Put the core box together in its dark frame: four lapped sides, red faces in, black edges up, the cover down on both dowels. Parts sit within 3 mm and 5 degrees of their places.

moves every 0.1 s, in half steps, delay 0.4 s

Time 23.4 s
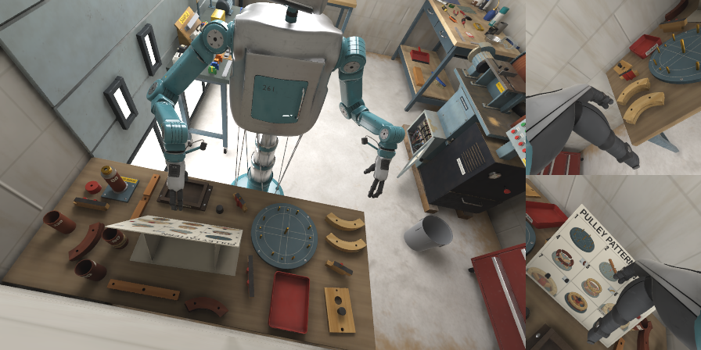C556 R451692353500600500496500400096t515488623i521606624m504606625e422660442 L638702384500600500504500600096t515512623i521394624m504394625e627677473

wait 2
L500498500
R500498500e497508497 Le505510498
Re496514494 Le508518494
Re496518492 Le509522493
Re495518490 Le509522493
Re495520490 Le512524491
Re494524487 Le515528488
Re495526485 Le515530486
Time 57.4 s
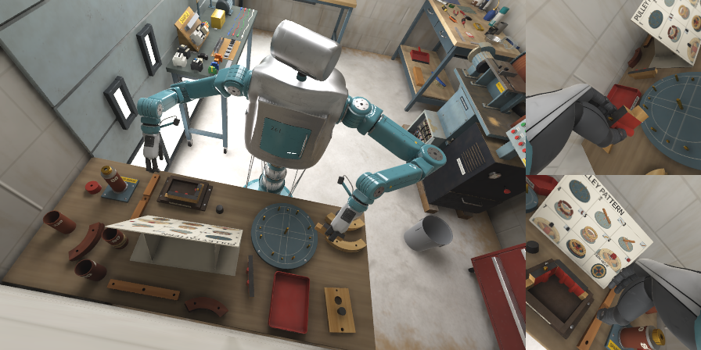C556 R417705395499600500490500401045t515517625i521577626m504577625e430685481 L583699327500600500558500582020t514473624i521438626m504438625e666653380

B494481424
B494481424
B494481424
B494482425
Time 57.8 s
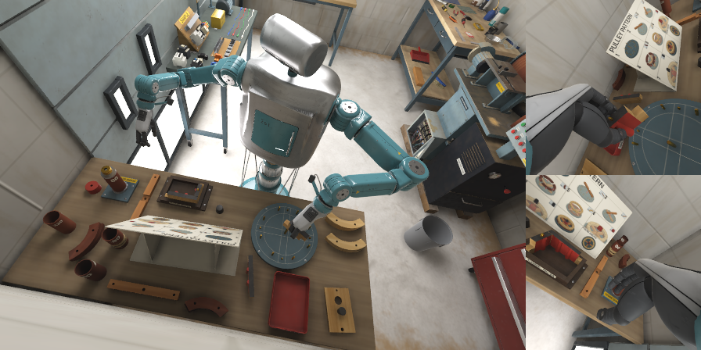C556 R401705429500600500470500405045t515517625i521577626m504577625e431685508 L550699328500600500573500568020t514473624i521438626m504438625e643653364

B494482428
B494483433
B495485439
B496487446
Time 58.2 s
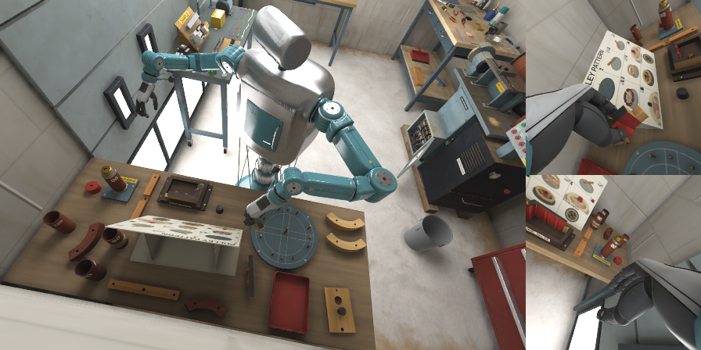C556 R391705471500600500448500414045t515517625i521577626m504577625e440685541 L513699338500600500587500549020t514473624i521438626m504438625e611653350

B497489454
R501500498 B497491463
L500500500 B498493473
B499495483
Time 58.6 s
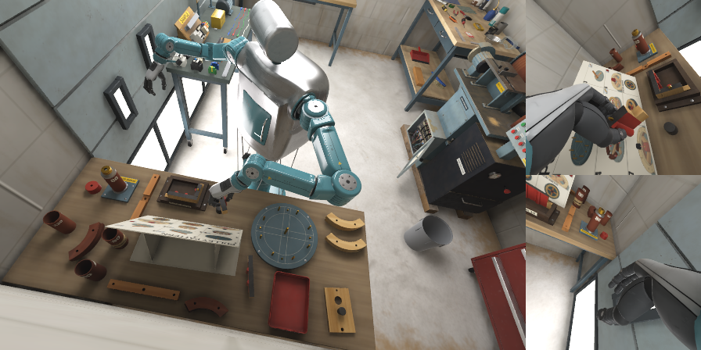C556 R392705508500600500432500427045t515517625i521577626m504577625e454685568 L483698354500600499595500530020t514473624i521438626m504438625e581653345

B500498493
hold
L501500498502500501500
hold
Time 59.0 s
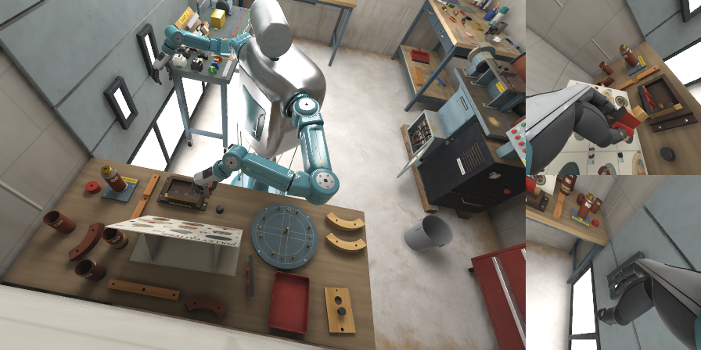C556 R395705527500600500425500434045t515517625i521577626m504577625e464685581 L470698364500600499598500520020t514473624i521438626m504438625e564653345

hold
hold
hold
L474498514499506497500
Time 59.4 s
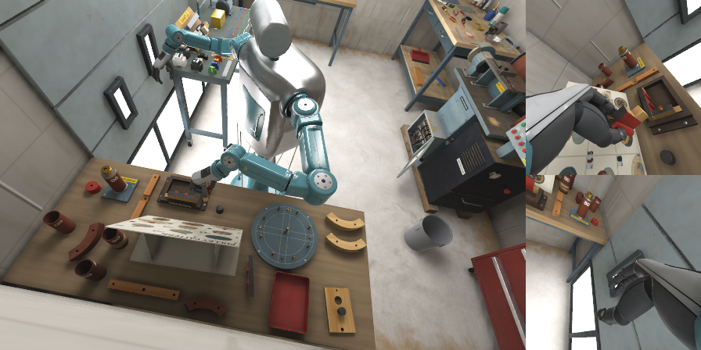C556 R395705528500600501424500435045t515517625i521577626m504577625e465685583 L469699364500600500598500520020t514473624i521438626m504438625e562653345

L442496532496514494500
L411498549492520493500
L392504559492524493500
L386516566490526492500
L387528566490526492500e369504547
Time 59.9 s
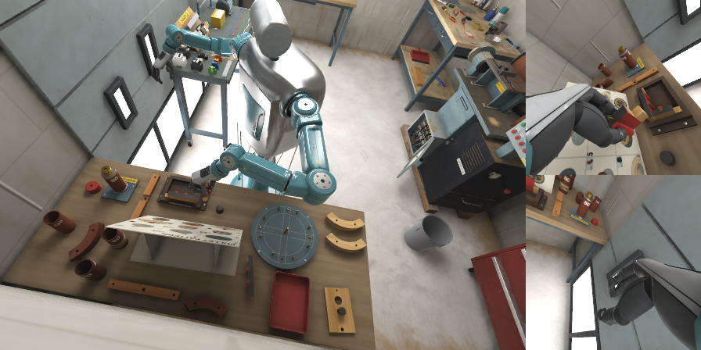C556 R395705528500600501424500435045t515517625i521577626m504577625e465685583 L467698365500600500598500518020t514473624i521438626m504438625e560654345

L391544561490526492500e380508557
L400560556489524494500e396522565
L423588545492518497500e421536561
L447606530494512498500
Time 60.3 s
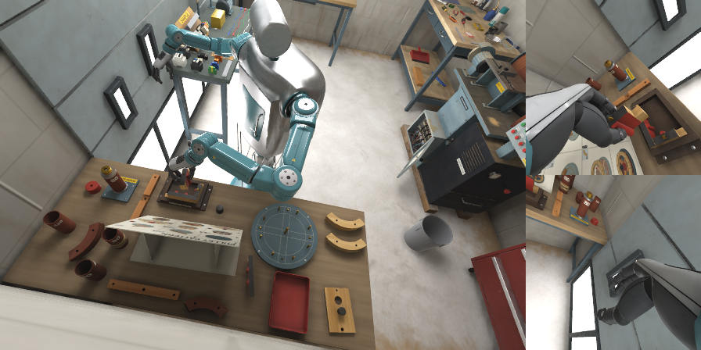C556 R395705528500600501424500435045t515517625i521577626m504577625e465685583 L445700377506600493600494501020t514473624i521438626m504438625e533656349

L474598514
L490576503499502502500
L501550498
L503530499
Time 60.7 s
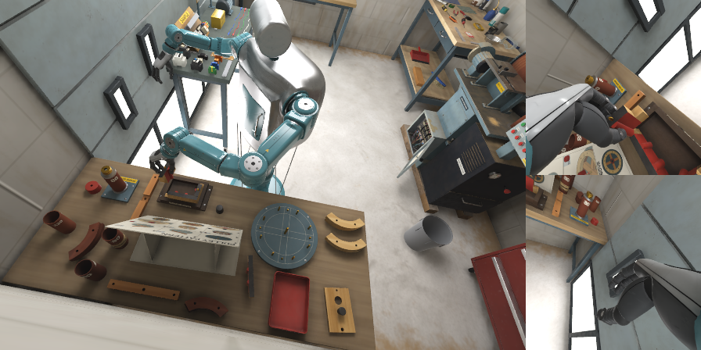C556 R395705528500600501424500435045t515517625i521577626m504577625e465685583 L424713389510598486598488485020t514473624i521438626m504438625e510660362

hold
L500504500
hold
hold
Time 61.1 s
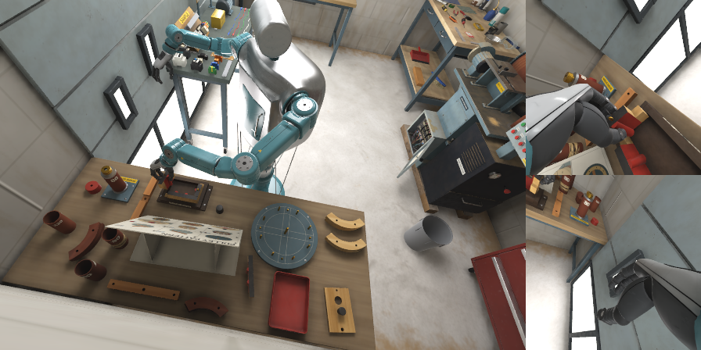C556 R395705528500600501424500435045t515517625i521577626m504577625e465685583 L421729390510598484598487482020t514473624i521438626m504438625e506668367

hold
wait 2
L501500498
hold
Lt503483496i499513495
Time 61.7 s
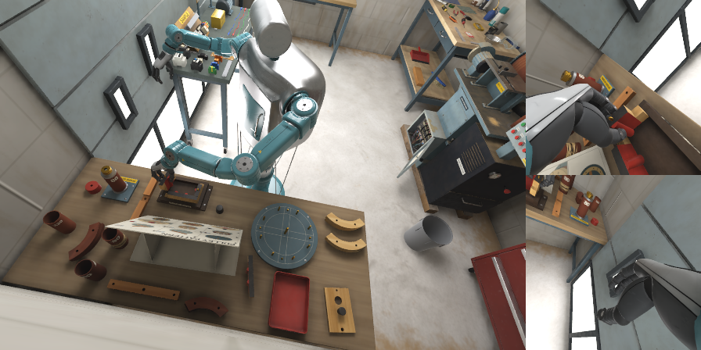C556 R395705528500600501424500435045t515517625i521577626m504577625e465685583 L421731390510598484598488482020t514473624i521438626m504438625e507669367

hold
hold
L504504495500502500500
L505510491500504500500
L505516493
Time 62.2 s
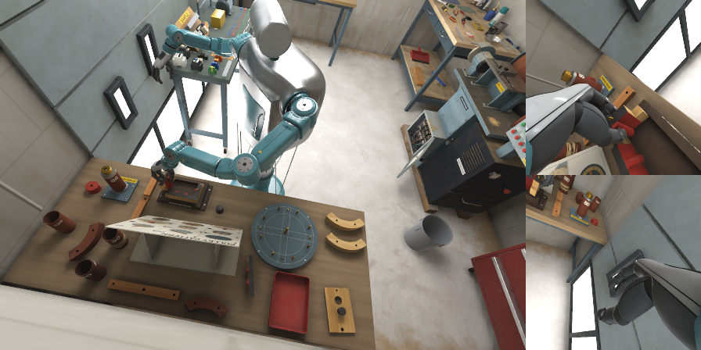C556 R395705528500600501424500435045t515517625i521577626m504577625e465685583 L421731390510598484598488482020t515473624i521439626m504438625e507669367

L503516499
L501510503498494499500
L502504505500488500500
L504508501506490500500
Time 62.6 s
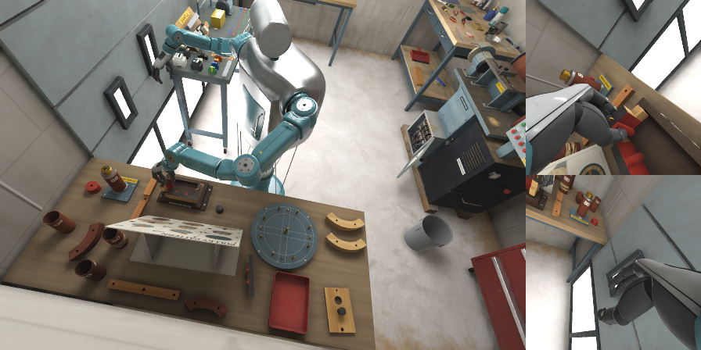C556 R395705528500600501424500435045t515517625i521577626m504577625e465685583 L422733389509598484597488480020t515474625i521439625m504438625e507669367

L502518494513496500500
L503524491519502507500
L505528491521502514500
L506520489517500517500
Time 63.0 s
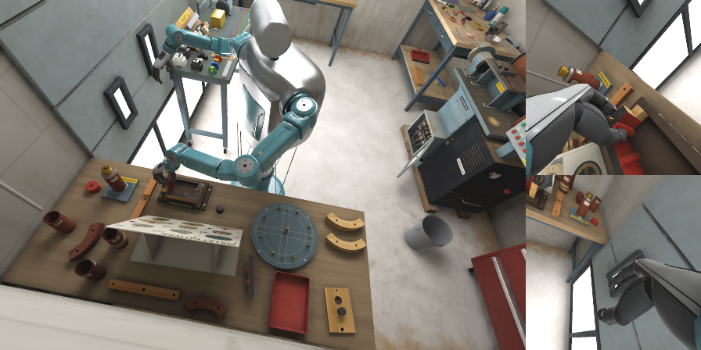C556 R395705528500600501424500435045t515517625i521577626m504577625e465685583 L422735390510598485598488485020t515474625i521439625m504438625e507671367

L505514493512500515500
L501508496506500508500e513504492
hold
hold
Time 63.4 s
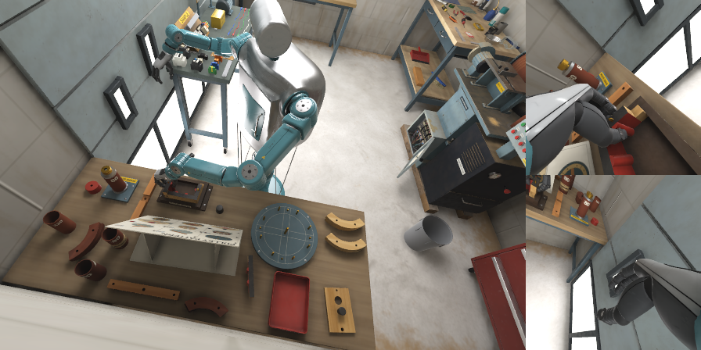C556 R395705528500600501424500435045t515517625i521577626m504577625e465685583 L423740388504600498599496484020t515474625i521439625m504439625e512675365

hold
L500502500t501491498i500506498m500502499
Lt500501500i500501500m500501500
Li500499500m500499500
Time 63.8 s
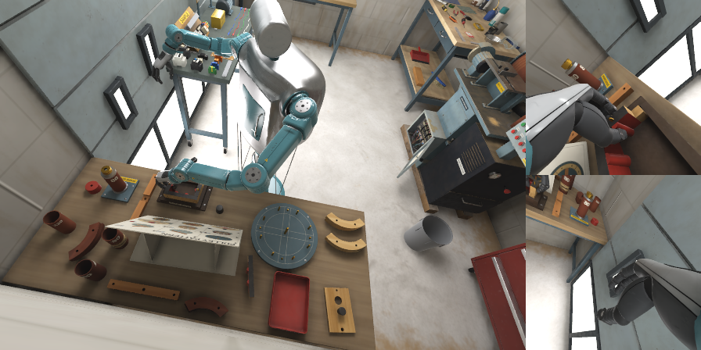C556 R395705528500600501424500435045t515517625i521577626m504577625e465685583 L423741387499600502599502484020t515474625i521439625m504438625e515677364

Lt500501500i500498500m500498500
L500498500t500501500i500498500m500497500
L500488500t500503500i500497500m500497500
L500468500t501507500i500491500m500492500
L500446500t501504500m500492500
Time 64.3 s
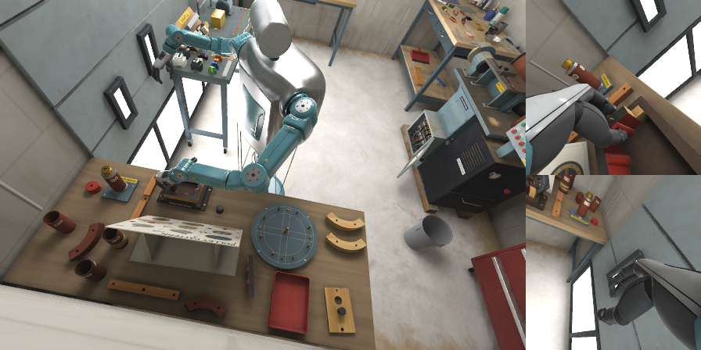C556 R395705528500600501424500435045t515517625i521577626m504577625e465685583 L423741387499600502599502484023t514476625i521438625m504438625e515677364

L500414500t501501500
L500384500
L500372500e501436479
L500372500e497434484
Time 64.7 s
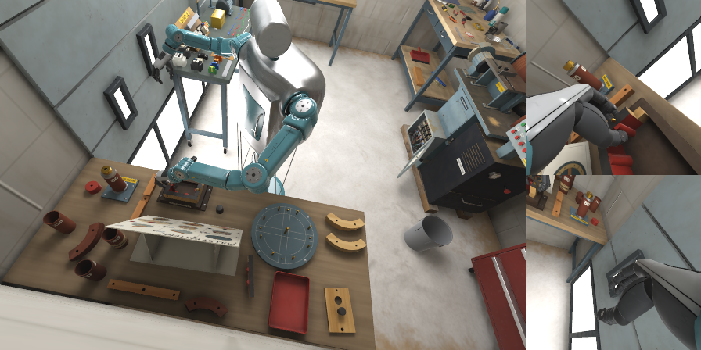C556 R395705528500600501424500435045t515517625i521577626m504577625e465685583 L423738387498600502599502484030t514478625i521434625m504433625e516675363

L501374496e498438489
L503376486e499440491
L507390456
L515410422500498500500
